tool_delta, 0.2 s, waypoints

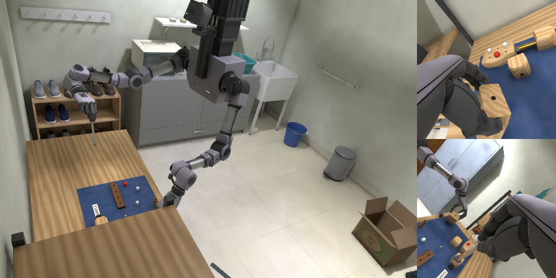R -443 789 1244, 25 88 -41, 71 -46 -54, 0, tips 15 40 124, 21 54 125, 5 55 126, -12 43 56, -28 40 51. L -33 1057 928, -8 100 1, 59 4 80, 60, tips 15 -13 125, 24 -88 126, 5 -89 125, -14 -85 122, -31 -62 109. Base. Camera 1200, 10 54 84, 98 -18 0

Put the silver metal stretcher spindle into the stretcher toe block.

R500500500500500500500t500519493i499492497m500486492r500500500l500500500 L516503515501485502485t503471494i498521499m500507499r500500500l499500500 B500500500
